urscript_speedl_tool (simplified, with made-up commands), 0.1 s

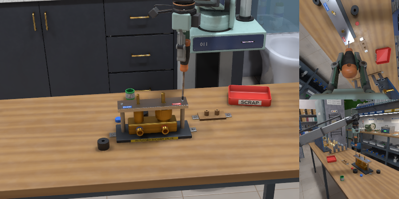R 89 527 1313, 0 100 0, 33 0 95, 30. Base. Camera 798, -1 46 89, 100 2 0

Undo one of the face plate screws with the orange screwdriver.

speedl(in_tool([0.005, 0.000, 0.004, 0.00, -0.03, -2.17]), a=5)
rq_move(199)
set_base([0.000, 0.000, 0.00])
